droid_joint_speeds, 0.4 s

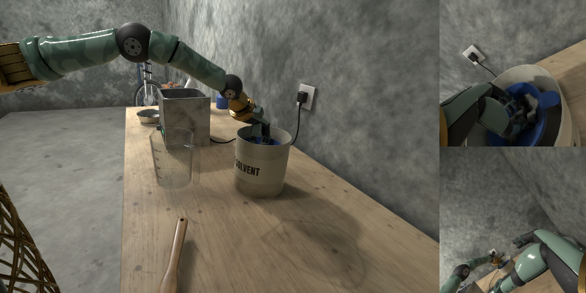R joints 143 57 38 109 35 -39 -21, 374 -58 388, -38 92 -8, 92 38 5, 81, tips 13 -10 103, 18 89 104, 3 90 105. L joints 112 28 -21 49 -18 -28 58, 488 501 115, 13 -4 -99, -31 -95 0, 21, tips 13 -22 104, 18 -56 105, 3 -56 105. Torso joints 784. Camera 627 -73 385, -38 83 -42, 90 43 4

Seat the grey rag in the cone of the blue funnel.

[0.00, 0.00, 0.00, 0.00, 0.00, 0.00, 0.00, 0.00, 0.000, 0.000, 0.000, 0.000, 0.000, 0.000, 0.000, 0.000, 0.000, 0.63, 0.07, -0.02, 0.35, -0.20, 0.02, 0.00, 0.74, 0.000, 0.000, 0.000, 0.000, 0.000, 0.000, 0.000, 0.000, 0.000, -0.001]
